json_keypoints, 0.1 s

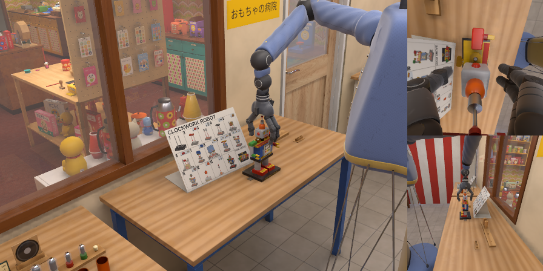R 581 -235 200, 0 0 -100, -95 31 -1, 99, tips 0 -61 177, 15 60 178, -15 61 179. Base. Camera 20 1373 1000, 43 -80 -42, -89 -46 -5
{"arm": {"points": [580.2, -235.0, 320.1, 637.4, -253.8, 200.4, 524.0, -217.1, 199.8], "thumb": [0.0, -61.4, 176.9], "index": [15.2, 60.1, 178.3], "middle": [-15.2, 60.6, 178.5]}, "base": [0.0, 0.0, 0.000]}

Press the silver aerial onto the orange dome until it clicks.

{"arm": {"points": [580.0, -235.2, 320.1, 637.4, -254.0, 200.5, 523.8, -217.3, 199.8], "thumb": [0.0, -60.8, 176.6], "index": [15.2, 60.4, 178.3], "middle": [-15.2, 60.6, 178.6]}, "base": [0.1, 0.1, 0.000]}
